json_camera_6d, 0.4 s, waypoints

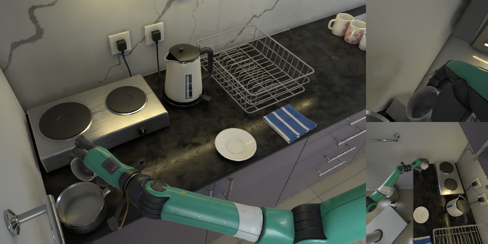R -272 123 866, -55 13 83, -53 -82 -22, 77, tips 22 9 153, 30 105 155, 5 108 154. Camera 873, 1 -68 -73
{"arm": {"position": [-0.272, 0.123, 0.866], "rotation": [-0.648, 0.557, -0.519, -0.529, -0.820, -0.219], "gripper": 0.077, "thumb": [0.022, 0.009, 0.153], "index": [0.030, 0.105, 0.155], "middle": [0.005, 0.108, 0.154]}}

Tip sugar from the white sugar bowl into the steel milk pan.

{"arm": {"position": [-0.278, 0.136, 0.855], "rotation": [-0.628, 0.721, -0.292, -0.604, -0.689, -0.401], "gripper": 0.062, "thumb": [0.023, 0.037, 0.150], "index": [0.030, 0.086, 0.153], "middle": [0.006, 0.098, 0.153]}}
